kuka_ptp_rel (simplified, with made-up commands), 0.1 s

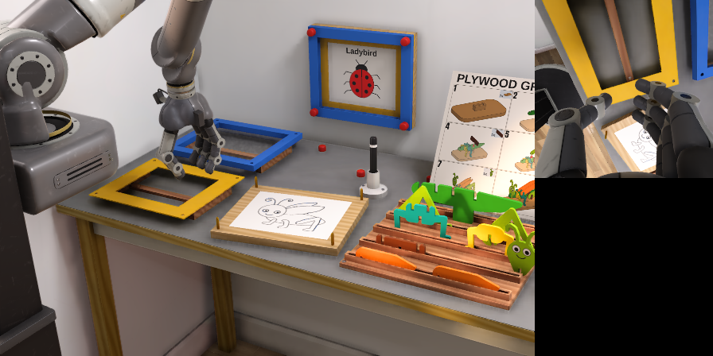R joints 23 59 45 112 116 -41 -83, 564 142 114, 11 7 -99, 96 -26 9, 36, tips 0 -33 176, 30 27 178, 0 27 178, -30 27 178. Torso joints 872. Base. Camera -669 -1002 826, 73 55 -41, 58 -81 -6

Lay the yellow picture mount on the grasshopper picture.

PTP_REL {A1 -2.50, A2 0.75, A3 0.14, A4 0.05, A5 0.24, A6 -1.47, A7 -0.44}
GRIP(31.9)
SET_thumb({thumb_x 0.0, thumb_y 2.7, thumb_z 0.2})
